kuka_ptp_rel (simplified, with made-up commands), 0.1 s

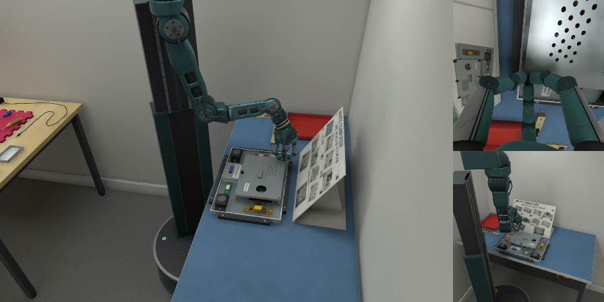R joints -81 7 86 -29 -64 -130, 187 377 69, -1 0 -100, -80 -61 1, 8, tips 0 -12 151, 9 5 150, -12 7 150. Torso joints 825. Base. Camera 1258 -176 1043, -76 21 -62, 30 95 -5

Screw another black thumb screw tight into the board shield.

PTP_REL {A1 -0.73, A2 2.91, A3 -3.76, A4 -2.33, A5 -7.86, A6 11.19}
GRIP(0.0)
SET_thumb({thumb_x 0.0, thumb_y 1.1, thumb_z -1.0})
SET_index({index_x -2.1, index_y -1.0, index_z -1.0})
SET_middle({middle_x 2.0, middle_y -1.0, middle_z -2.0})
